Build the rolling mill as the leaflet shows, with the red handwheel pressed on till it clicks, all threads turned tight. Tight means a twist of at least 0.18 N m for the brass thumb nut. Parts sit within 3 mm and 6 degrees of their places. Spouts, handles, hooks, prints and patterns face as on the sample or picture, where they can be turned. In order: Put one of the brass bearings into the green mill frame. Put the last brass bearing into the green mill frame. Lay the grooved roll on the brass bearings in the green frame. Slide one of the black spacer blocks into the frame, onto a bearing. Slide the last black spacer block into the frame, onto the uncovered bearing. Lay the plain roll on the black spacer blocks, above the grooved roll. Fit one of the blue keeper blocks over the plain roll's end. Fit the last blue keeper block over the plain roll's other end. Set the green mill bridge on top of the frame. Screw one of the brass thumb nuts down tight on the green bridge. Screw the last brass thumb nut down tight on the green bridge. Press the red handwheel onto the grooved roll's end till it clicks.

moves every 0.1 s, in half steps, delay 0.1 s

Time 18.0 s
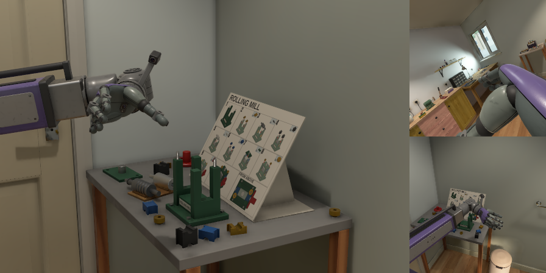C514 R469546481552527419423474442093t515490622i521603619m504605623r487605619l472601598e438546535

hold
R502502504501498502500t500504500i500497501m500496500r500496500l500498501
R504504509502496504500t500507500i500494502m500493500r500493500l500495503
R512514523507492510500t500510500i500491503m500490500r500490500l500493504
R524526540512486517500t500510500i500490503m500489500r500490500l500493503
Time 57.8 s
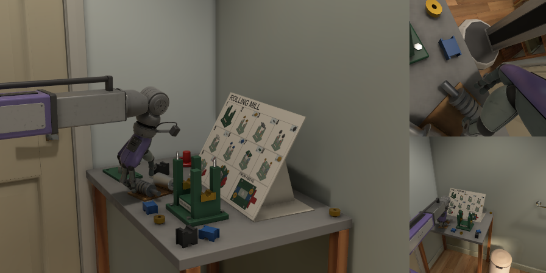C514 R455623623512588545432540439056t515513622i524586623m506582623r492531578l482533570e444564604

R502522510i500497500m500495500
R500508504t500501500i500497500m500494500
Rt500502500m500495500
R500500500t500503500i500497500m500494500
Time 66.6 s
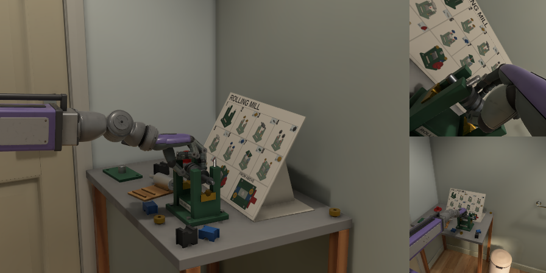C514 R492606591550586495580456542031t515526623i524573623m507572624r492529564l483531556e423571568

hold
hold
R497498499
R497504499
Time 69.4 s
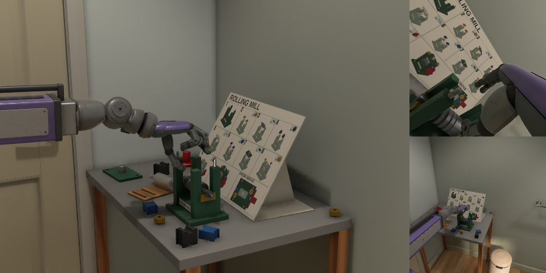C514 R492596591550586494580456541063t515509622i524588623m507586623r492531577l482532569e423564568

Ri500498500
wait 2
Rt500498500i500502500m499501500r499500501
Rt500492501i499508499m499506501r498504514l500501505
Rt500486500i498514497m498513500r497523535l497512523
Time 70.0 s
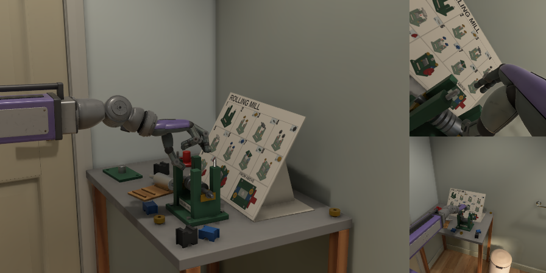C514 R492596591551586494580456541064t514508622i524587623m506586623r491531579l482532571e423563568

Rt501484500i498514497m498516500r497556540l492538534
Ri498509497m498513499r498559526l490559523
Rr499547506l493554504
Rr500524497l498528495
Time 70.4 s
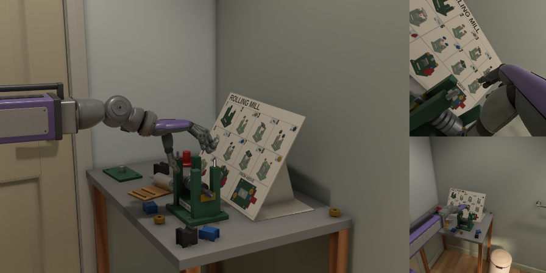C514 R492596591551586494580456541093t515491622i521602619m504604623r488588623l473580606e423563568

Ri500501500m500501500r500512497l500513495
Rt500501499i500499500m500498500r500502499l500502499
R498490501t500505499i500495501m500494500r500496500l500498501
R497480503503504501500t500508500i500492502m500491500r500492500l500494503
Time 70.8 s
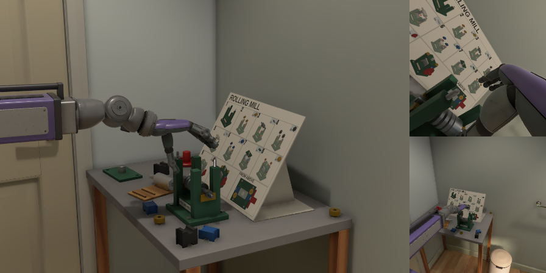C514 R492595591551586494580456541093t515492622i521602619m504604623r488603620l472599600e423563568

R492462517509512505500t500510500i500492502m500490500r500490500
R486444534514520507500t500510500i500492502m500489500r500490499l500495502
R478436555518524507500t499511500i500492502m500489500r500490499l501494502
R472440571521526508500t499511500i500490501m500494500r500491500l501494502
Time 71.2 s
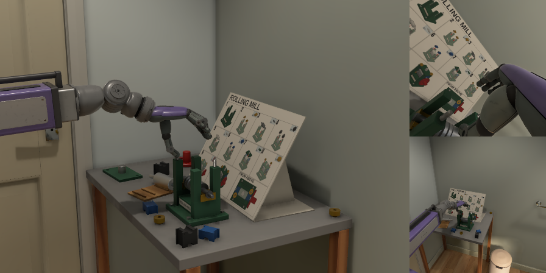C514 R489587596547588496585456529073t515503622i521592622m504591623r488591619l472592603e422556573

R465454585522528510500i500492501m500495500r500496500
R463470592520528511500t500499500i500497500m500499500r500497500l500495502
R463486596522530510500t501507499i500494500m500495499
R462500595522528510500t500497500i500499500m500498500l500504499
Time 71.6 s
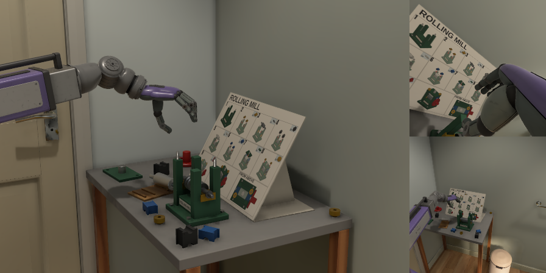C514 R482578615540592501592460504058t515511622i521583623m504585623r488584619l472586605e418547591

R462514593522528510500t501500500l500503499
R463524592522528510500t500504500i500497500m500498500l500499500
R464532589522528510500t501517498i500491500m500495500l500496501
R466540587523528512500t499500500i500501500m501500500l500499500
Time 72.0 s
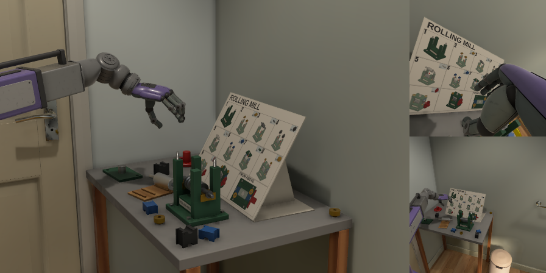C514 R474582636534594508592468478051t515515622i521580623m504582623r488583619l472586605e414547613

R468548581521528513500m500502500l500499501
R469554579520528511500t499491501
R472560575522528510500
R474568570523528512500
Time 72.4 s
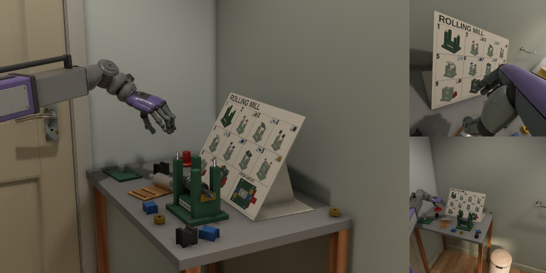C514 R467593654529594516587480455054t514513622i521582623m504582623r488583619l472585606e412552633

R479576563523528512500
R483580557522526510500
R494574542517522508500
R500562526512516508500
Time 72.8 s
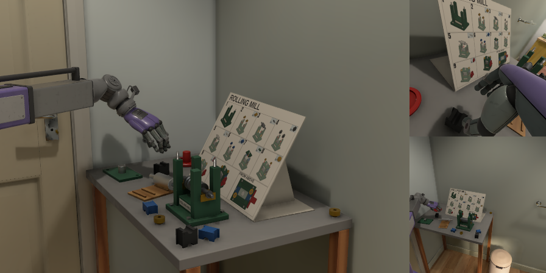C514 R463610668526593525577495436055t515513622i521582623m504582623r488583619l472584606e412564648

R504540514509508505500
R504520505
R502506499500500500500
hold
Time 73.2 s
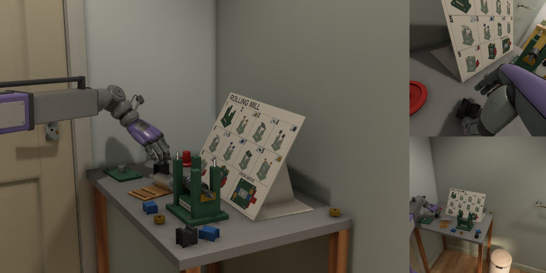C514 R463618671525593528573500432055t515513622i521582623m504582623r488583619l472584606e414571652

hold
hold
hold
R503510503t500504500i500498500m500497500r500496500l500497501
R507522506t500505500i500497500m500495500r500495500l500495501
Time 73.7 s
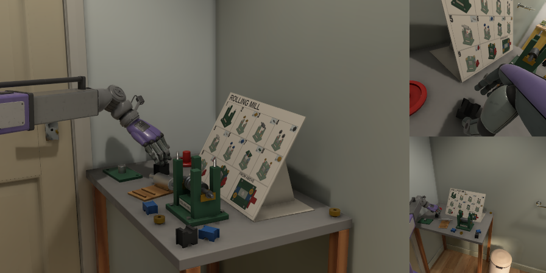C514 R464618671526593527573500432054t515513622i521582623m504582623r488583619l472584606e414571652

R508526508i500497500r500495500
R507524506i500497500m500495500r500495500l500496501
R505518502i500496500m500495500r500495500l500498500
R503512501t500501500i500496500m500495500r500495500l500496501
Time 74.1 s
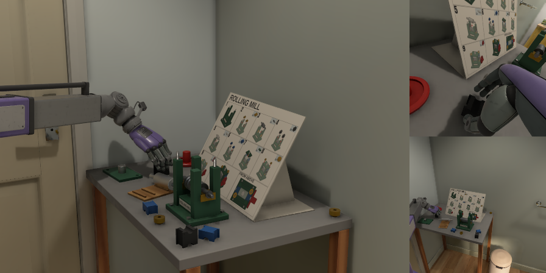C514 R465624673526593527573500432045t515517622i521578623m504576623r488577619l472578607e416576654

Rt500502500i500495500m500495500r500495500l500495501
R500500500t500503500i500493500m500496500r500495500l500495500
Rt500505500i500493500m500496500r500495500l501495500
Rt500505500i500493500m500496500r500495500l500495500
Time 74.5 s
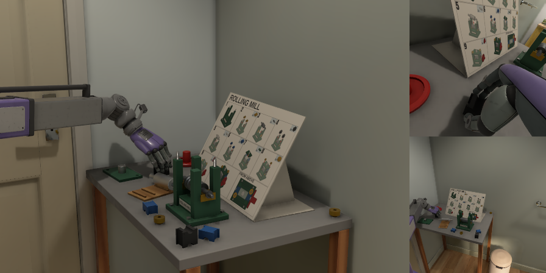C514 R466626674526593527573500432036t515520622i521571623m504570623r488570619l472573608e416578655

Rt500505500i500493500m500496500r500495500l500493500
Rt500505500i500496500m500495500r500495500l500494500
Rt500506500i500499500m500495500r500495500l500494500
Rt500502499i500499500m500501500r500499500l500495500
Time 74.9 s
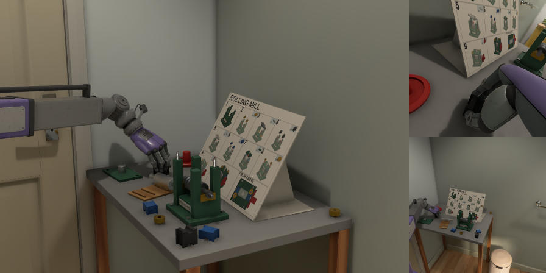C514 R466626674526593527573500432026t515524623i521565623m504565623r488565620l472565608e416578655

Rt501511497i500492499m500499499r500498499
Rt501520493i500487497m500496498r500497499
Rt502526490i500484496m500493497
Rm500494498
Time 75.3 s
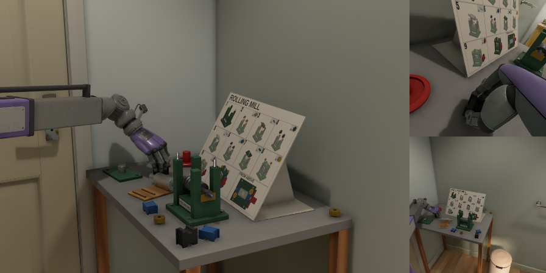C514 R466626674526593527573500432024t515525622i521564623m504565622r488564619l472561608e416578655

Rt502525491i499485496r500496499
Rt501524491
R498494496i499484496m501494498
R498490496
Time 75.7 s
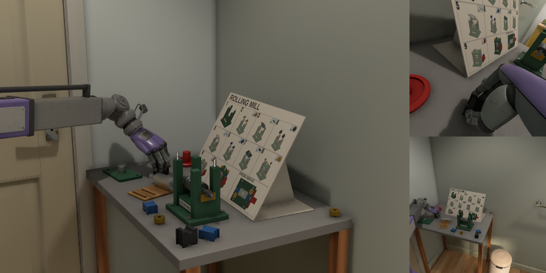C514 R466626674526593527573500432024t516526622i521565623m504565622r487564620l472561608e416578655

R500480496
R502458490500502500500
R507438480500506500500
R515428454500510500500
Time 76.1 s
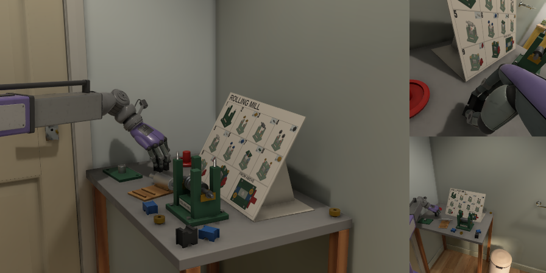C514 R466620672526593527573500431024t515526622i521564623m504565622r487564620l472561608e417574654

R525426432500514500500
R531434419500514500500
R533440414500514500500
R534442411500514500500
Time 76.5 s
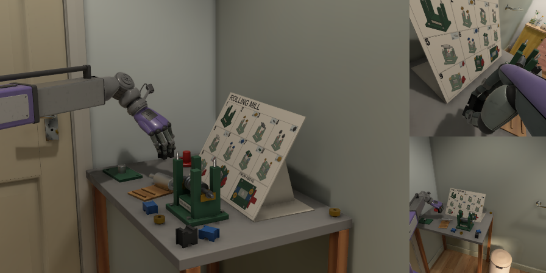C514 R472606658528593525566500425024t515526622i521564623m504565622r487564620l472561608e421562646

R533444410500516500500
R533446410500516500500
R533448410500514500500
R532448408499514498500
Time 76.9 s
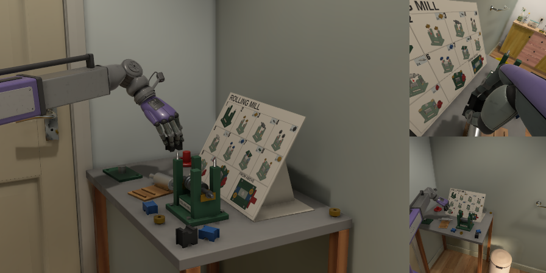C514 R479595639530593522557501418024t515526622i521564623m504565622r487564620l472561608e427552632

R530450409499514498500
R529452407500516500500
R529456405500514500500
R523464401499510498500
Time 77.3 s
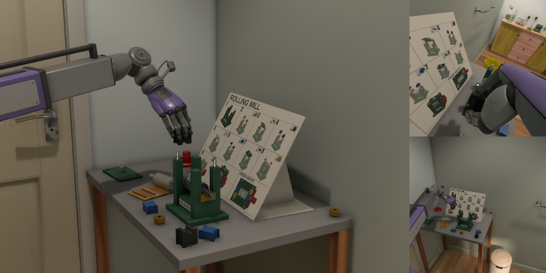C514 R486585620532593519548501413024t515526622i521564623m504565622r487564620l472561608e434544618

R518478405
R507510431m500495498r501495498
R498538464
R494538487
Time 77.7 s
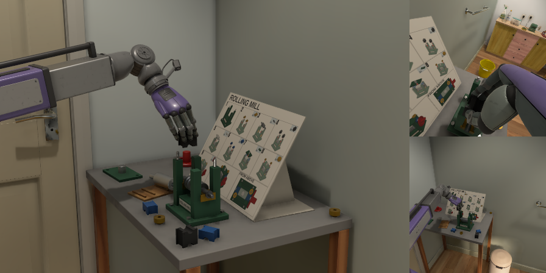C514 R489584603533593518546500411024t515526622i521564623m504565622r488564619l472561608e437541603

R498522496r501496499
R499508498
hold
hold
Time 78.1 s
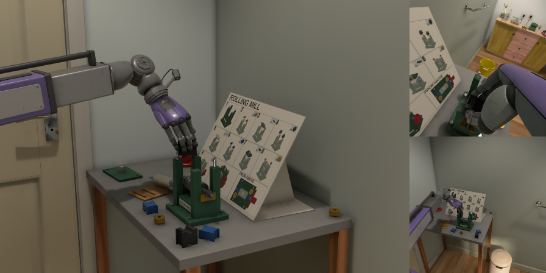C514 R489589603534593517546500411024t515525622i521564623m504565622r488564619l472561608e436547602

hold
R498502496499498503500
R500508496499496503500
R500510496
R498514496
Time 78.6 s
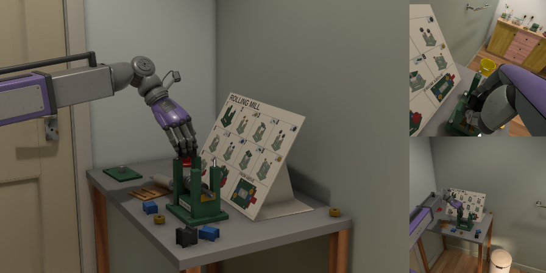C514 R489591603532593517547500412024t515526622i521564623m504565622r488564619l472561608e436547602

R497522499
R499530498
R499536498
R499542498
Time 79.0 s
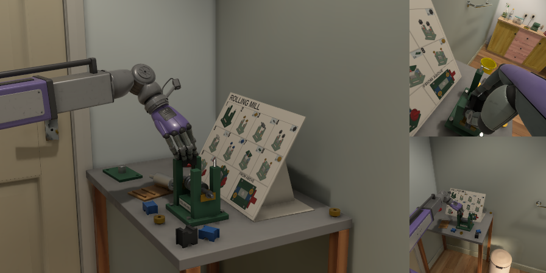C514 R489596603532593517547500412024t515525622i521564623m504565622r488564619l472561608e436552602

R499538498
R499530498
R499520498
R499512498
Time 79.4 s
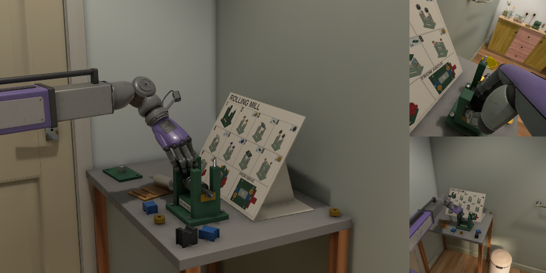C514 R489605603532593517547500412024t515526622i521564623m504565622r488564619l472561608e436559602

R499506498
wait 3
R499496498t501513496i499492498m500498499r500498499
R499494498t500499500i500499500m501500500r500499500
Ri500501500m500501500r500501500l500501500
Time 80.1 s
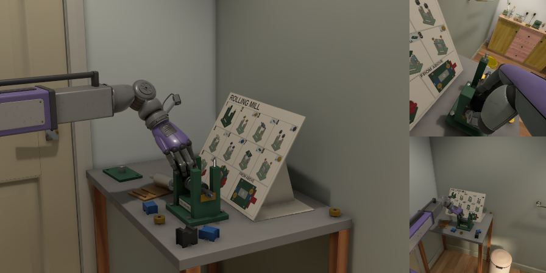C514 R489606603532593517547500412024t515525622i521564623m504565622r488564619l472561608e436561602

hold
Rt500500499m500501500r500501500l500502500
Rt500499500i500501500m500501500r500501500l500502500
Rt500496500i500505500m500505500r500505500l500505500
Rt500494500i500514499m500508500r500510500l500510500
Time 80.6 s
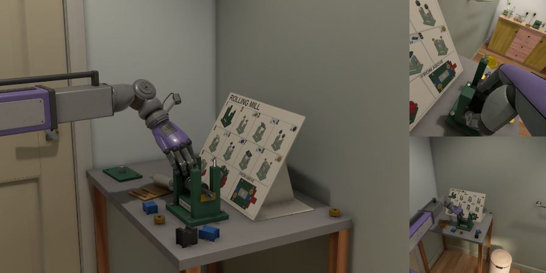C514 R489606603532593517547500412028t515523622i521566623m504567623r488566620l472563608e436560602

Rt500492500i500512499m500511500r500511500l500513499
R499496498t500491500i500511499m500511500r500512500l500513499
R499492498t500495500l500510499
R498484496m500504500r499504500l500506499
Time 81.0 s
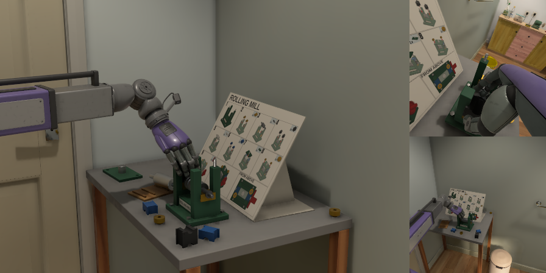C514 R489605603532593517547500412050t515515622i521580623m504579623r488579620l472577607e436560602

R498460496l500504499
R499436494
R498424475
R495428448
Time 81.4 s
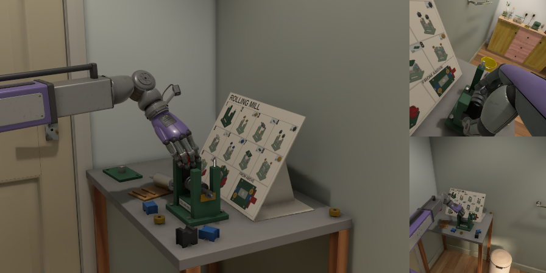C514 R489598602532593517547500412055t515513622i521583623m504582623r487582620l472584606e436554601

R492456421
R492492401
R492516395
R491528397498498501500
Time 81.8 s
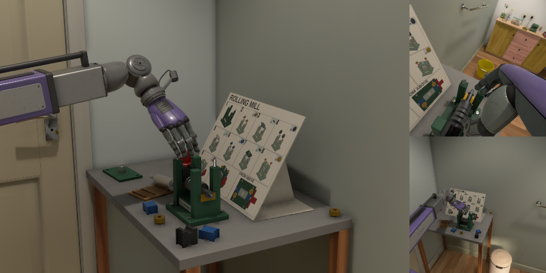C514 R488589587532593518548500412055t515513622i521583623m504582623r487582620l472584606e434546588

R491536397498494501500
R492542401498492501500
R493548403498492501500
R494550405499492503500
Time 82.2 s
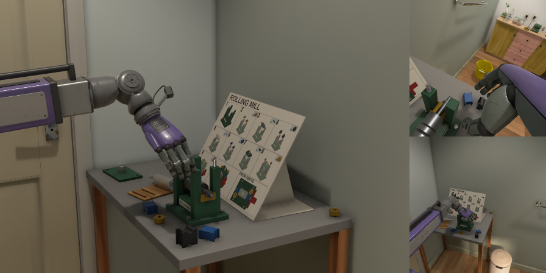C514 R486596566531593518551500414055t515513622i521583623m504582623r487582620l472584606e430553569

R496556410499492503500
R498562420498492501500
R504562448498492501500
R508556477
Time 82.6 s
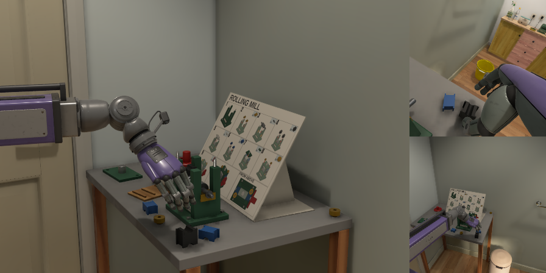C514 R485609547528594520557500418055t515513622i521583623m504582623r487582620l472584606e428563552

R509540496500498500500
R507522501
R503508501
hold
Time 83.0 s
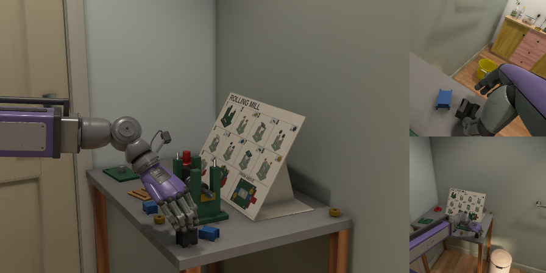C514 R487618545527594520559500419055t515513622i521583623m504582623r487582620l472584606e430570549

hold
hold
R503510501t500503500i500495500m500497500r500497500l500497501
R506522504t500504500i500493500m500495500r500495500l500495501
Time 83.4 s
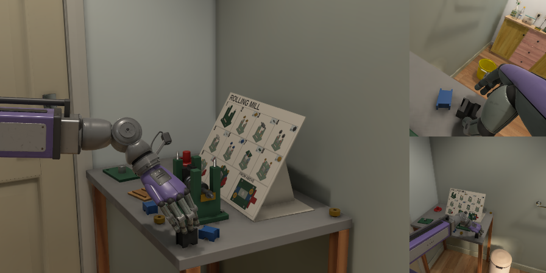C514 R487619545528594520559500419055t515513622i521583623m504582623r487582620l472584606e430570549

R509528505t500504500i500493500
R509526505t500503500i500495500m500495500r500495500l500496501
R506520504i500496500m500495500r500495500
R503512503t500502500i500497500m500495500r500494500l500497501
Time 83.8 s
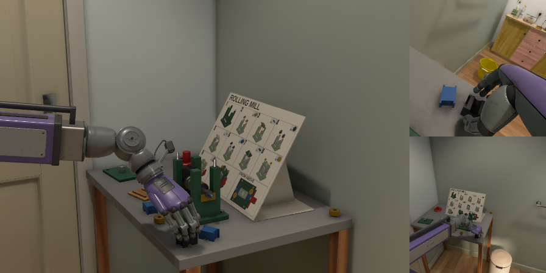C514 R489625546527594520559500419043t515517622i521574623m504576623r487576620l472578607e432574550

Rt500503500i500497500m500495500r500494500l500495501
R500502500t500504500i500497500m500495500r500494500l500495500
Rt500505500i500497500m500495500r500494500l500495500
Rt500505500i500497500m500495500r500494500l500495500
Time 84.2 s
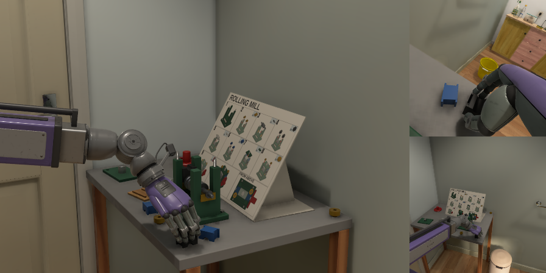C514 R489626546528594520559500419034t515521622i521570623m504569623r487569620l472572608e432576551

Rt500505500i500497500m500495500r500496500l500493500
Rt500505500i500497500m500495500r500500499l500494500
Rt500501500i500497500m500501500l500494500
Ri500497501m500501500l500496500
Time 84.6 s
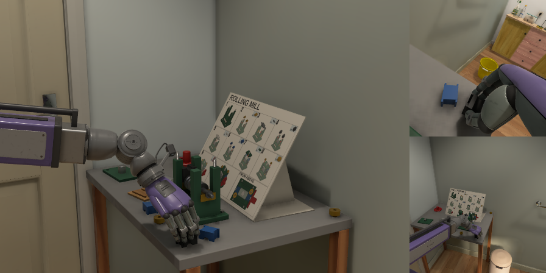C514 R489626546528594520559500419027t515524622i521567623m504565623r487566619l472565608e432576551

R499498498t500503499i500501500m500498499l500499500
Rt501513497i500497499m500495499
Rt502521494i499492498m500493498r501499500
Rt502526491i499488496m500492497r501498500
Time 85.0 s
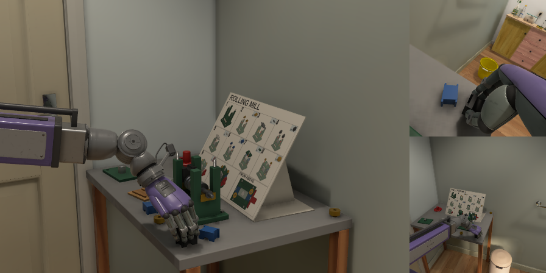C514 R489626546528594520559500419025t515526622i521567623m504566623r487566619l472563608e432576551

Rt502524492m500491497
Rt502524491i500486496m500489496r500498500l500499500
Ri500486497
R499490498t501524491r500498499
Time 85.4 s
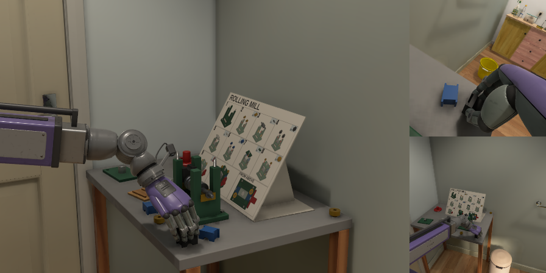C514 R489626546528594520559500419023t516527622i521567622m503565623r488565619l472563608e432576551

R497478499
R496450502500504500500
R494424507500508500500
R498404520500510500500
